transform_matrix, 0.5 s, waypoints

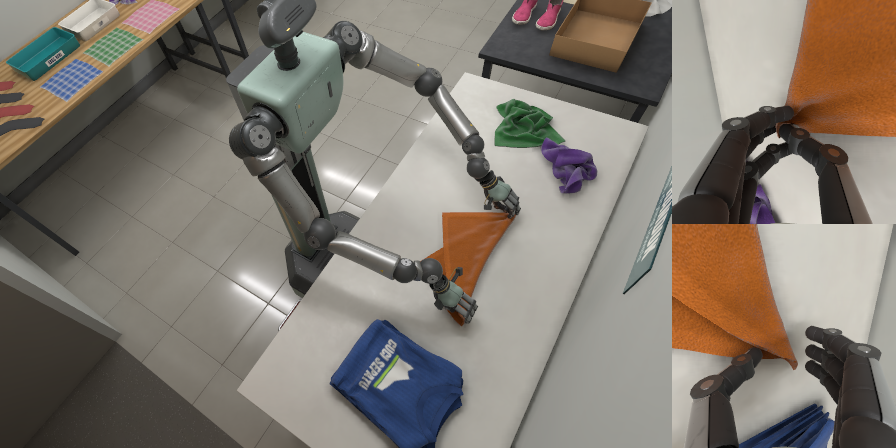R 760 -202 845, 50 4 -87, 87 0 50, 50, tips 0 -35 145, 23 33 147, 0 33 146, -23 33 147. L 748 244 842, 65 4 -76, -76 -1 -65, 0, tips 0 3 143, 23 1 142, 0 -15 149, -23 8 141. Base. Camera 873 -750 2266, -39 37 -84, 82 56 -14
right matrix: -0.015 0.867 0.499 0.760 0.999 -0.005 0.039 -0.202 0.036 0.499 -0.866 0.845; gripper: 0.050; thumb: 0.000 -0.035 0.145; index: 0.023 0.033 0.147; middle: 0.000 0.033 0.146; ring: -0.023 0.033 0.147
left matrix: 0.031 -0.758 0.652 0.748 -0.999 -0.011 0.035 0.244 -0.020 -0.652 -0.758 0.842; gripper: 0.000; thumb: 0.000 0.003 0.143; index: 0.023 0.001 0.142; middle: 0.000 -0.015 0.149; ring: -0.023 0.008 0.141
base: 0.000 0.000 0.000

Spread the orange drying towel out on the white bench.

right matrix: -0.005 0.894 0.448 0.765 1.000 -0.005 0.022 -0.208 0.022 0.448 -0.894 0.852; index: 0.023 0.034 0.147; ring: -0.023 0.032 0.146
left matrix: 0.031 -0.758 0.651 0.748 -0.999 -0.010 0.035 0.244 -0.020 -0.652 -0.758 0.842; thumb: 0.000 -0.015 0.131; index: 0.023 0.003 0.141; middle: 0.000 0.008 0.140
